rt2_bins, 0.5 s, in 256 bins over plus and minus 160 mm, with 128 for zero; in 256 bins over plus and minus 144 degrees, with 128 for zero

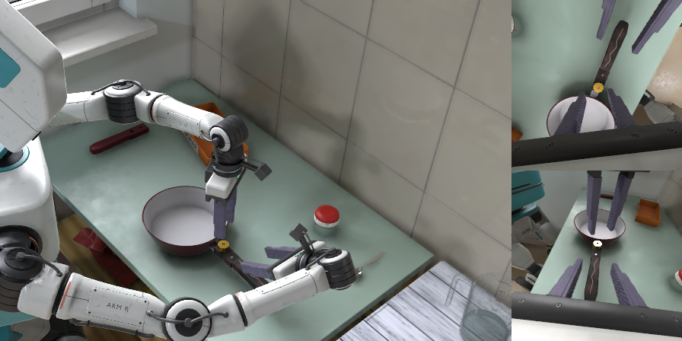R 547 -183 888, -28 76 -59, 94 35 0, 60. L 507 -71 902, 0 0 -100, -65 -76 0, 46. Base. Camera 58 -1187 2093, 32 69 -65, 93 -36 7

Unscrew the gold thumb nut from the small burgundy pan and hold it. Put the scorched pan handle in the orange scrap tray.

0 126 130 114 128 128 128 152 128 126 116 128 128 124 172 128 128 128
